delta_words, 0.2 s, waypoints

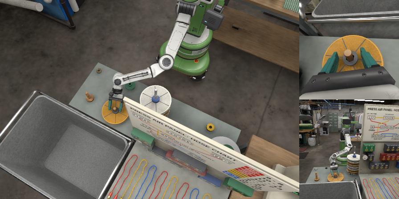R -265 1487 518, -17 62 -77, -98 0 21, 68. Base. Camera 1548, -1 93 37, 100 1 0

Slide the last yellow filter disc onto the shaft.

R down 8 tipaway 0 close 40 B500500500
